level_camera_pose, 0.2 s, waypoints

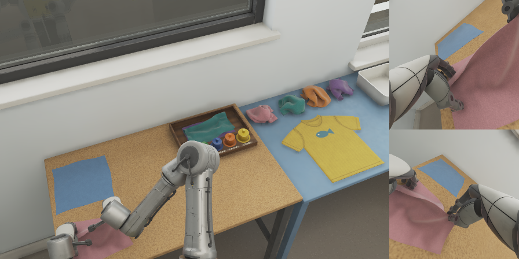R -331 1241 692, 0 100 0, -37 0 93, 0, tips 17 42 134, 26 52 135, 3 49 134, -11 49 131. L -490 1321 639, -2 100 5, 37 5 -93, 77, tips 11 -3 134, 25 -96 136, 7 -96 135, -12 -97 131. Base. Camera 1338, -1 73 68, 100 2 0
R417810423500600500463500593000t500500500i500500500m500500500r500500500 L378830410498600505537505407077t500500500i500500500m500500500r500500500 B500500500

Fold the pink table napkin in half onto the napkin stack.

Rt504532484i493480490m502493496r500502500 L377831411498600505537506407064t500498500
